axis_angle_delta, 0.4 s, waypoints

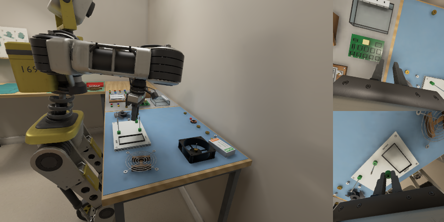R 273 -62 111, -13 6 -99, -48 -88 1, 15. L 375 350 153, 29 0 -96, 2 -100 0, 26. Base. Camera 190 -723 399, 32 88 -36, 94 -33 5

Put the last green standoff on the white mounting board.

right position: -7.5 14.1 1.4; rotation: 0.81 0.40 -0.43 0.3; gripper: 0.0
left position: 0.0 0.0 0.0
base: 0.0 0.0 0.0
